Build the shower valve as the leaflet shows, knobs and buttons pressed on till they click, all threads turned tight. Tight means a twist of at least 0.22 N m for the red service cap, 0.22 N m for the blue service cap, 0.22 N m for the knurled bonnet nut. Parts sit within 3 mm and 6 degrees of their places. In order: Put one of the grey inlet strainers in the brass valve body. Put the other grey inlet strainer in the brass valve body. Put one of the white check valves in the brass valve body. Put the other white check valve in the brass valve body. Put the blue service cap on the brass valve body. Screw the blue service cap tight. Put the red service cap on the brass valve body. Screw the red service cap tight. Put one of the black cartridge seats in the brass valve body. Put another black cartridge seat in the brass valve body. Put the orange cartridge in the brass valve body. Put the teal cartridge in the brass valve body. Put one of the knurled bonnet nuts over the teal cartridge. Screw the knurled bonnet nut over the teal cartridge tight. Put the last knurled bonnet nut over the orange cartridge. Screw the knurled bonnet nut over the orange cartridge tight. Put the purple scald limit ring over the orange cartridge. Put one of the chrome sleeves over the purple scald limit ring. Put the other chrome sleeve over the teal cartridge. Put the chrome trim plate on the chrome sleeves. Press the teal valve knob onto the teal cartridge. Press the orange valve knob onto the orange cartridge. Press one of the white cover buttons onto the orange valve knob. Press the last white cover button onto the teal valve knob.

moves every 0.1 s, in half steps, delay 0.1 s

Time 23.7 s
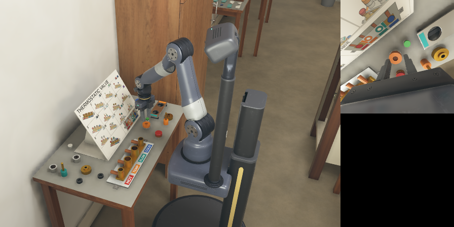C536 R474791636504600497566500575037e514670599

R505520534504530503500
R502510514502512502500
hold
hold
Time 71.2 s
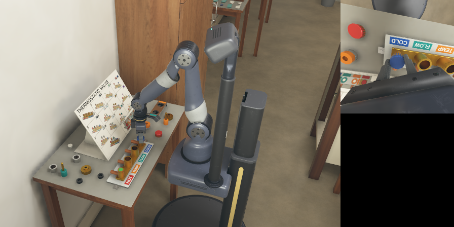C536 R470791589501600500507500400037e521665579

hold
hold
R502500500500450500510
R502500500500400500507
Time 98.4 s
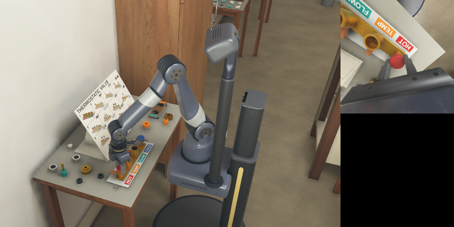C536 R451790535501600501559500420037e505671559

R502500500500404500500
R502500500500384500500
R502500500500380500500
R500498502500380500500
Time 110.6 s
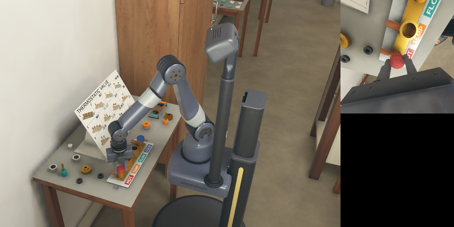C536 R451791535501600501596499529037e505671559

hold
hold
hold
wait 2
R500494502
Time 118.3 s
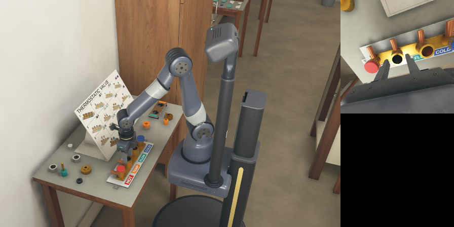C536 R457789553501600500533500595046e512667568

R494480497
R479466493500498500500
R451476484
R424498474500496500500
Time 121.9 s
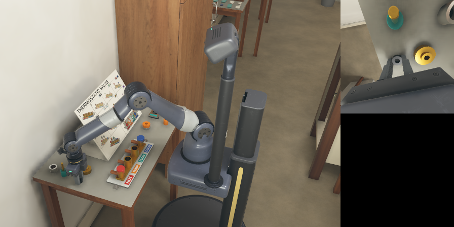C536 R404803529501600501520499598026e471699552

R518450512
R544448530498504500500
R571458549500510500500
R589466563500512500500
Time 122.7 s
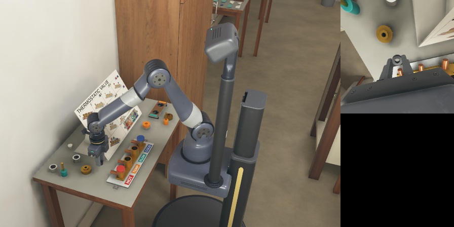C536 R429789547500600500530500595026e493677564

R607482574502514500500
R605486573500512500500
R598490568500512498500
R573502551502510498500
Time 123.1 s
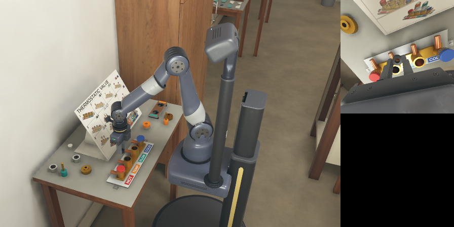C536 R452785563500600500540500592026e513667572

R551510538502506500500
R527508521
hold
hold
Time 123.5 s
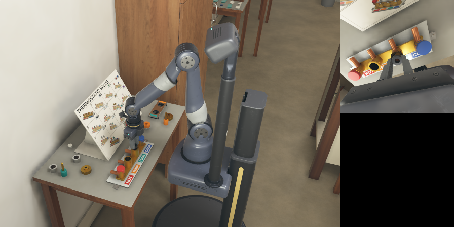C536 R464786572500600500544500590026e521665574

hold
hold
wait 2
R498500502
hold
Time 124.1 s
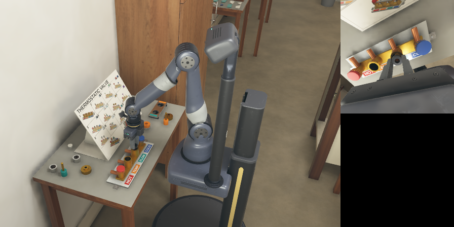C536 R464786572501600500544499590026e521665574

R500500500
hold
hold
R500504502
R502508500
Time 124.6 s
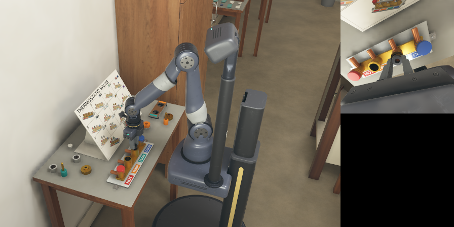C536 R464786572501600500544500590026e521665574

R502512500
R502512500
hold
hold
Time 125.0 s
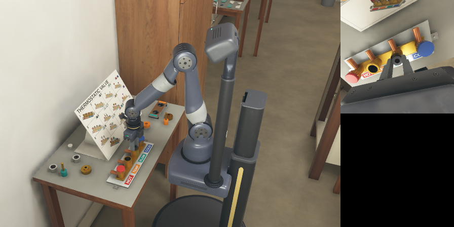C536 R464789572501600500544499590026e519665574

hold
R500500502500500500512
hold
hold
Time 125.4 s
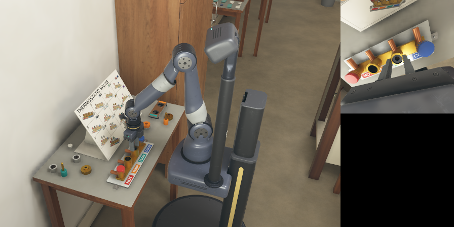C536 R464789572501600500544499590036e518665574

hold
hold
hold
R505488505500504500500
R510468517500508500500
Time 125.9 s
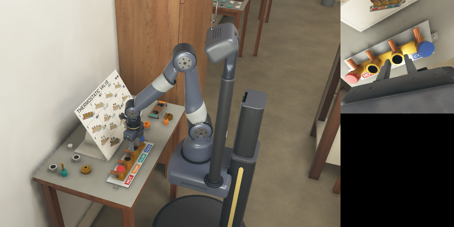C536 R464789572501600500544499590038e518665574

R523462539500516500500
R540472571500530500500
R553484598500542500500
R561494609500548500500
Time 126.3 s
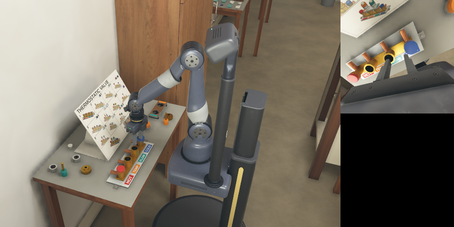C536 R469782580501600500556500583038e528663576

R566496614500550500500
R566496616500550498500
R564496617502552498500
R564496615502550500500
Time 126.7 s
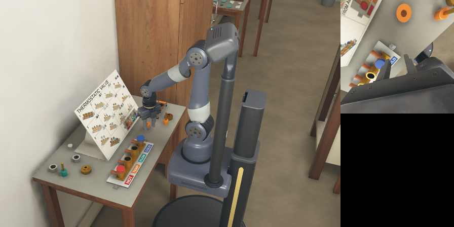C536 R480781602500600499580501560038e535663578

R564496617502550500500
R564496615502550498500
R553500596502542498500
R540508569502530498500
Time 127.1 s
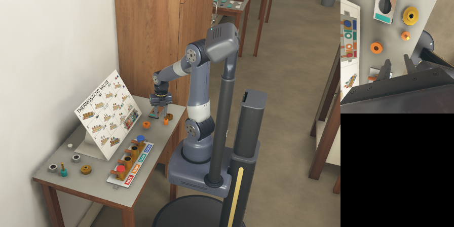C536 R495780630500600498598501521038e534663583

R524510545502518498500
hold
R503500504502502500500
hold
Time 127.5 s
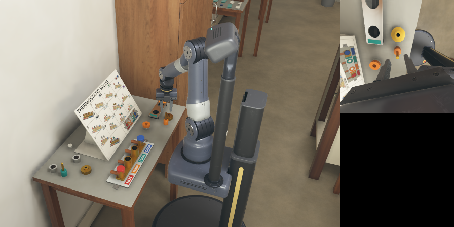C536 R501781640500600498600500506038e532664589

R500500500
hold
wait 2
R498500498
hold
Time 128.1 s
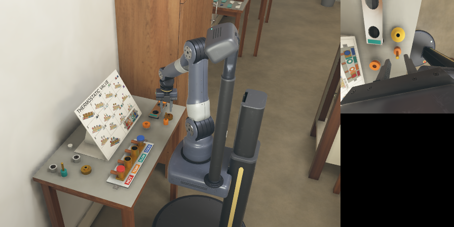C536 R501781640500600499600500506038e533664589

R500500500
hold
R500506500500500500489
R502536500
R502568500
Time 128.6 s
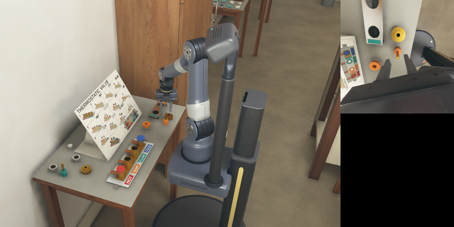C536 R500783640500600499600500506034e532664589

R502570502
R500552500
R500524500
hold
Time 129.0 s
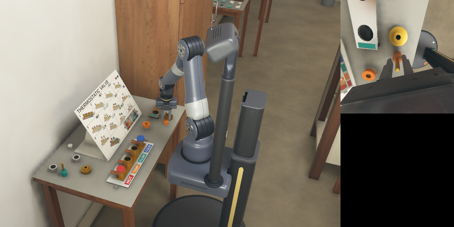C536 R501796640501600499600500506027e526667599

hold
hold
hold
R502500500
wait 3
R500498500500500500473
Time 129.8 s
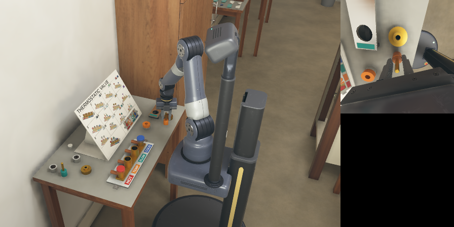C536 R501796640500600499600500506027e526667600

hold
hold
hold
hold
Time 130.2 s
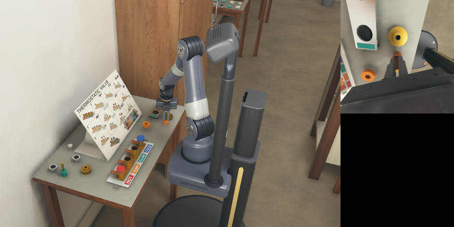C536 R501796640500600499600500506010e526667600

hold
R499486496500498500500
R496462488500496500500
R488448467500488500500
R474450439500474500500
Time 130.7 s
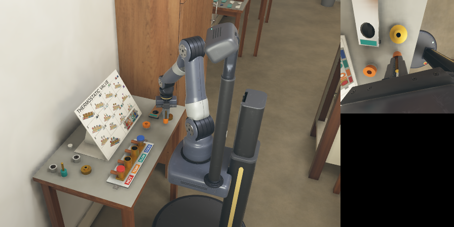C536 R500791638500600499600500509009e528666596

R462458414500462500500
R456462397498456500500
R453466391498456500500
R451468388498452500500
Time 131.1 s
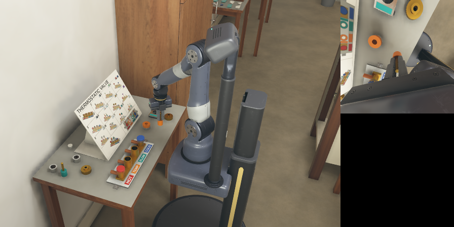C536 R493783622501600500595499533009e535663581

R451474390498452500500
R449478388496452501500
R445482388496452501500
R441488393498454500500
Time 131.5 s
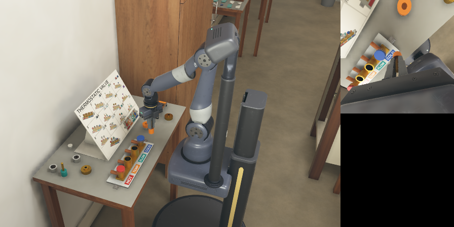C536 R481776594502600500574499568009e542663574

R439496393498454500500
R435502392498452500500
R436506396498454500500
R434510400498454502500
